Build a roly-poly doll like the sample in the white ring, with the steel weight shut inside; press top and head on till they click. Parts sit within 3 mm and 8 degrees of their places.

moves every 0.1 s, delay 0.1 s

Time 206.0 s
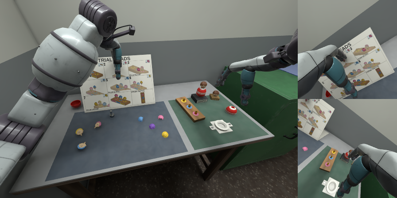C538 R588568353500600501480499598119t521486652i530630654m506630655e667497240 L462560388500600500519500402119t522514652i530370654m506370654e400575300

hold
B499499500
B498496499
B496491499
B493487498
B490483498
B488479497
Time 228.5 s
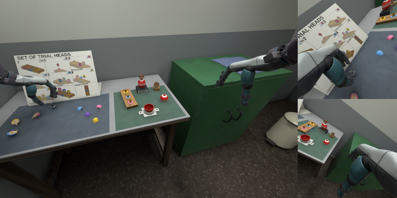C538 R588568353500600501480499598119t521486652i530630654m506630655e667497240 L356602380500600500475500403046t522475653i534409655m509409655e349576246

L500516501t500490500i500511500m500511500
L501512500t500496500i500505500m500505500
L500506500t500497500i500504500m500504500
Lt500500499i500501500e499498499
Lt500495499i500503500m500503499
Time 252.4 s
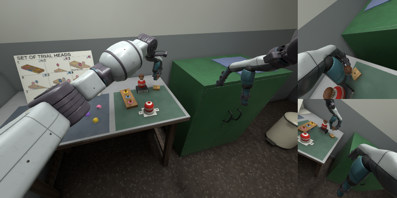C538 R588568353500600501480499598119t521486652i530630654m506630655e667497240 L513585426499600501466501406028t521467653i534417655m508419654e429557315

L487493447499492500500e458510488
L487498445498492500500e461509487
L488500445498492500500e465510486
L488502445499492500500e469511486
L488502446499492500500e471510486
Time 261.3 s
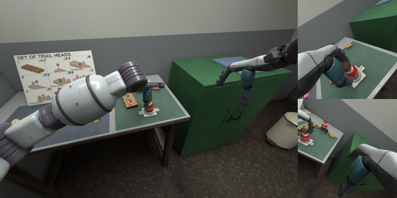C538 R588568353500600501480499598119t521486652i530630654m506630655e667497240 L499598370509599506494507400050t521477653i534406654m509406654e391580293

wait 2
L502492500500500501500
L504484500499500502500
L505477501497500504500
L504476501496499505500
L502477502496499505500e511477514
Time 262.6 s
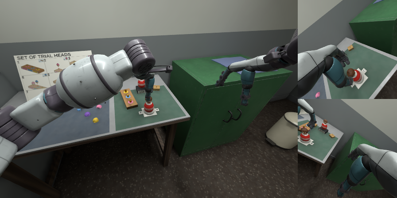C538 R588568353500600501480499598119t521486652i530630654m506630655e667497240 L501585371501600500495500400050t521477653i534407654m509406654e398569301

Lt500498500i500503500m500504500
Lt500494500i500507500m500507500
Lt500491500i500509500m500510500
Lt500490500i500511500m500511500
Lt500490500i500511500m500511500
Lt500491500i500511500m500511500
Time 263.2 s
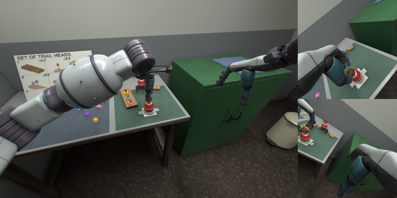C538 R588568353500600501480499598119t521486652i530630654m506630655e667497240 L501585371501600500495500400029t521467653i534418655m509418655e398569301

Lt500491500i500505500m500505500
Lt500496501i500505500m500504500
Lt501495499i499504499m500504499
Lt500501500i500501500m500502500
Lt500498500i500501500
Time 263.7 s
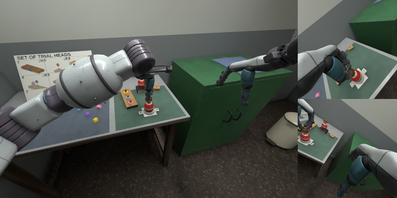C538 R588568353500600501480499598119t521486652i530630654m506630655e667497240 L501585371501600500495500400009t522457653i533428654m509428654e397569301

Lt500492498i500504499m500504498
L500501499t500500501i500500501m500499500
L499503498500500501500t500500501i500499500m500499500
L498506498
L499506499
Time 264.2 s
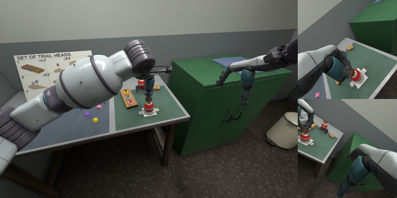C538 R588568353500600501480499598119t521486652i530630654m506630655e667497240 L500586371500600500495500400008t521456654i533428655m509428654e397569301

L500507500
L500509500t500500499m500499501
L500511500
L500514500
L500515500m500498502
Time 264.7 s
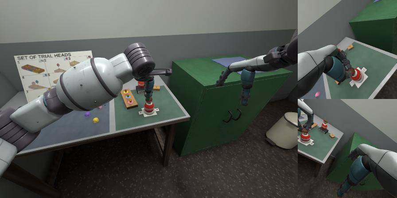C538 R588568353500600501480499598119t521486652i530630654m506630655e667497240 L500588371500600501495501400008t522457653i534427654m509429653e397571300

L500517500m500498502
L500517500t500494498i499503499m500501499
L500517499t500494499m500502499
hold
hold
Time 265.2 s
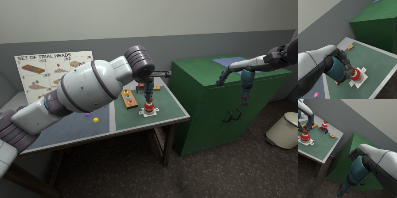C538 R588568354500600501480499598119t521486652i530630654m506630655e667497241 L500589371500600502495502400010t521456652i534425655m508426654e397572300

hold
L500512500t500498500i500502500m500502500
L500507500t500501500i500501500m500501500
L500503501i500499500m500499500
L500500500t500501500
L500498500t500501500i500498500m500498500e501494502
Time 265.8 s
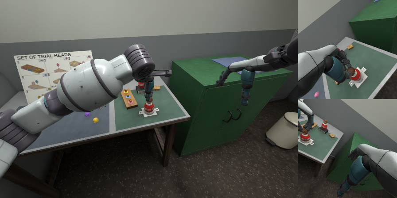C538 R588568353500600501480499598119t521486652i530630654m506630655e667497240 L500588370500600501495501400012t521457653i534424655m508425654e397571300

L500497500t500502500i500498500m500498500
Lt500506500i500494500m500495500
Lt500510500i500492500m500492500
Lt501512500i500490500m500489500
Lt501513500i500490500m501489500
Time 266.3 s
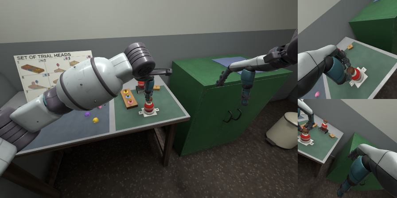C538 R588568353500600501480499598119t521486652i530630654m506630655e667497240 L500587370500600500495500400026t521464653i534417655m508418654e397570300

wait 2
L500500500
hold
L500501500
L501507501
L501513502
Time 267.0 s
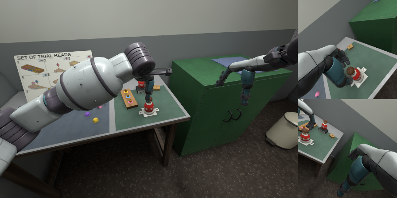C538 R588568353500600501480499598119t521486652i530630654m506630655e667497240 L500587370500600500495500400046t522475653i534409655m509409654e397570300

L501514502
L500511501
L500506500
hold
L500500500
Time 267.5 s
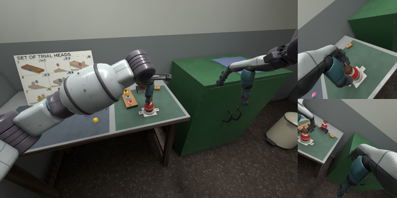C538 R588568353500600501480499598119t521486652i530630654m506630655e667497240 L500593371500600500495500400046t522475653i534409655m509409654e397573299

hold
Lt500498501i499502500m500502500
Lt500495501i499506500m500505500
Lt500495500
Lt500494500i500505500m500505500
Lt500495500i500506500m500505500
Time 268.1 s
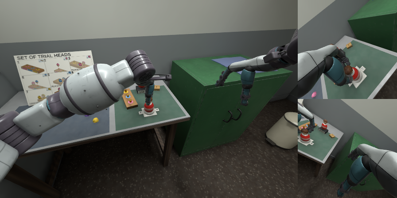C538 R588568353500600501480499598119t521486652i530630654m506630655e667497240 L500593371500600500495500400037t522471653i533414655m509413654e397573299

Lm500505500
Lt500501500i500500499m500505500
Lm500505500
Lm500505500
Lt500491498i500505500m500502499
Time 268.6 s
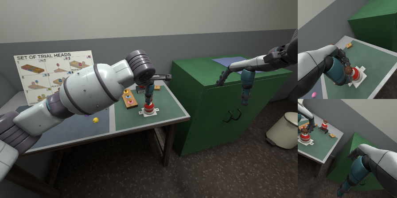C538 R588568353500600501480499598119t521486652i530630654m506630655e667497240 L500593371500600500495500400032t522471654i534415654m509420655e397573299

Lt501485497i499507499m499503498
Lt500488498i500505500m499501499
Lt501489498i499505499m500504498
L500499500t501488498i499507499m500505498
L500497500t501487497i499508498
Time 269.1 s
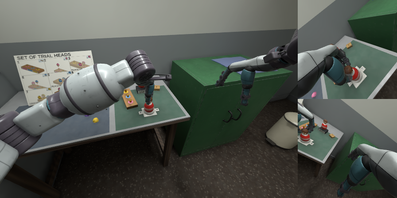C538 R588568353500600501480499598119t521486652i530630654m506630655e667497240 L500593371500600500495500400029t521467653i534416655m509419655e397573299

L500496500m500506498
L500496500
Lt502486497i499508498
hold
hold
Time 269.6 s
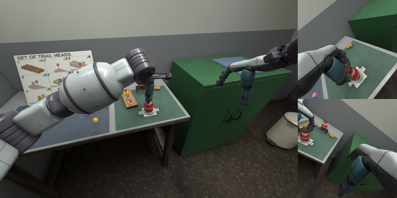C538 R588568353500600501480499598119t521486652i530630654m506630655e667497240 L500592371500600500495500400029t521467653i534417655m509420654e397572300

Lt502485497
Lt502485496i499509498m499507497
hold
Lt502484496
hold
Lt503484496i498510497
L500502501498500498500t503483496
L500504502497500497500m500507497
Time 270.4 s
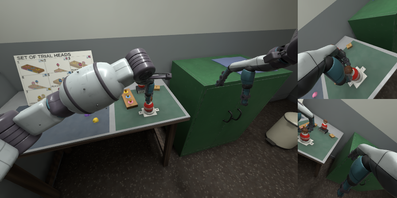C538 R588568353500600501480499598119t521486652i530630654m506630655e667497240 L500592371500600500495500400028t521467653i534417655m509420654e397572300

hold
L499502501
L500500500
hold
hold
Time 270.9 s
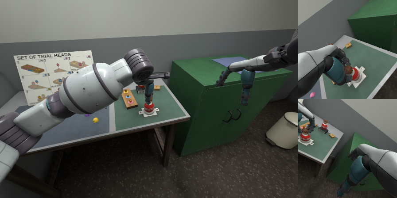C538 R588568353500600501480499598119t521486652i530630654m506630655e667497240 L501593372502600498495498400028t521467653i534417655m509420654e397574299

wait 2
Lt501491498i499505499m500503499
Lt500499500i500501500m500501500
Lt500501500i500499500m500499500
hold
Lt500501500i500499500m500499500
Li500499500m500499500
Lt500505500i500495500m500494500
Lt500507500i500493500m500490500
Lt500505500i500495500m500492500
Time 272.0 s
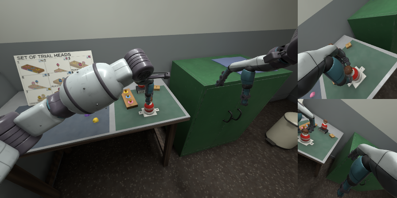C538 R588568353500600501480499598119t521486652i530630654m506630655e667497240 L501593372502600498495498400041t521473654i534411655m509413654e397574299

Lt500502500i500498500
hold
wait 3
L500492500t500502500i500498500m500497500
L500483500t500506500i500494500m500494500e500488504
L500470499t500509500i500491500m500491500
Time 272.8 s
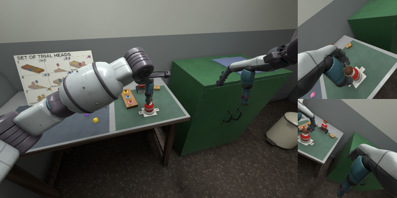C538 R588568353500600501480499598119t521486652i530630654m506630655e667497240 L501590371502600498495498400050t521477654i534407655m509406654e397572300

L499463497501500501500t500511500i500489500m500489500
L497459489t500511500i500489500m500489500
L495462478t500512500i500489500m500489500
L492471469t501512500i500489500m500489500e488486497
L490482464500500501500t501512500i500489500m500489500e485490494
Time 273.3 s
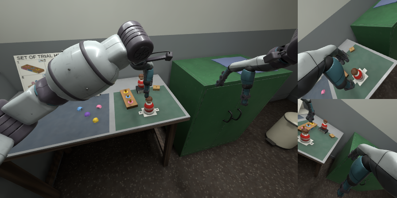C538 R588568353500600500480499598119t521486652i530630654m506630655e667497240 L499572365502600499495499400081t521492654i534391655m509391654e397564302

L490489467e486492494
L493492472500500501500e485488494
L495495480500500501500e487483495
L497496486e491484497
L498499493e494491498
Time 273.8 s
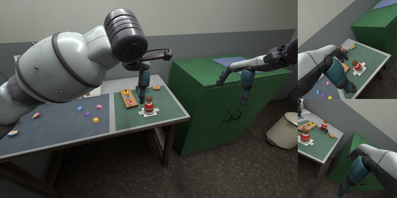C538 R588568353500600501480499598119t521486652i530630654m506630655e667497240 L495567351500600501495501400100t522503654i534382655m509382654e388556299

Le497496499
L500499500
L500500500
hold
hold
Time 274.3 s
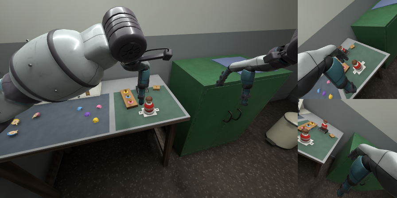C538 R588568353500600501480499598119t521486652i530630654m506630655e667497240 L495567350500600500495500400100t522503654i534382655m509382654e388555298

hold
hold
hold
hold
hold
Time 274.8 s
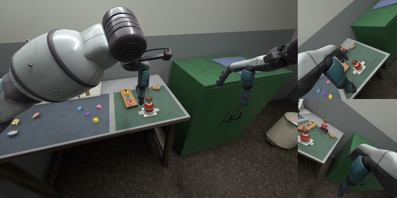C538 R588568353500600501480499598119t521486652i530630654m506630655e667497240 L495567350500600500495500400100t522503654i534382655m509382654e388555298

done
